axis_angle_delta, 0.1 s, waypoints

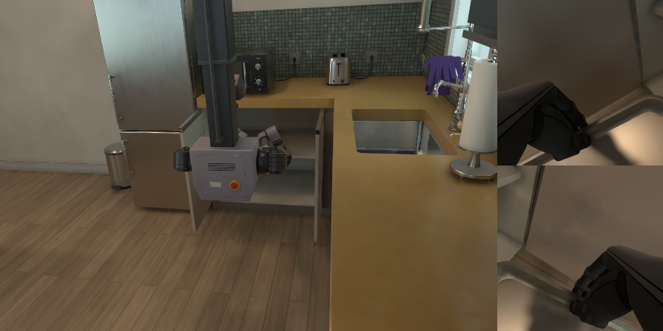R 671 -190 527, 1 21 -98, -13 -97 -21, 1, tips 15 39 123, 21 55 125, 5 55 125, -12 61 122, -31 59 109. L 673 187 526, 0 -21 -98, 11 -97 21, 0, tips 15 -40 124, 21 -56 125, 5 -56 126, -12 -62 122, -31 -60 109. Base. Camera -1567 -434 1528, 89 19 -41, 18 -98 -6

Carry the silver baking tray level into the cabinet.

right position: 0.4 0.0 0.4; rotation: -0.94 0.10 -0.32 0.9; gripper: 0.0; thumb: 0.5 2.4 -1.1; index: -0.1 -1.7 -0.8; middle: 0.0 -1.0 -0.5; ring: 0.1 -0.9 -0.4; little: -0.4 -0.1 0.0
left position: 0.3 0.0 0.5; rotation: 0.72 0.41 0.56 1.0; gripper: 0.0; thumb: 0.6 -2.4 -1.1; index: -0.1 1.7 -0.8; middle: 0.0 1.2 -0.7; ring: 0.1 0.7 -0.3; little: -0.2 0.1 0.0
base: 4.4 -0.1 -0.2
